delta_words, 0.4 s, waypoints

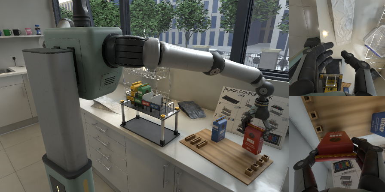R 573 513 835, -1 100 0, -46 0 89, 79, tips 0 -51 145, 23 46 147, 0 46 147, -23 45 147. L -297 346 1451, -1 100 0, 72 1 69, 21, tips 0 20 145, 23 -18 146, 0 -18 147, -23 -18 147. Base. Camera 661, -1 34 94, 100 2 0

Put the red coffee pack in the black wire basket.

R left 13 up 71 away 5 ccw 11 close 14t500518499i500490500m500488500r500491499 L right 0 open 1t500501500i500500500m500500500r500500500 B500500500
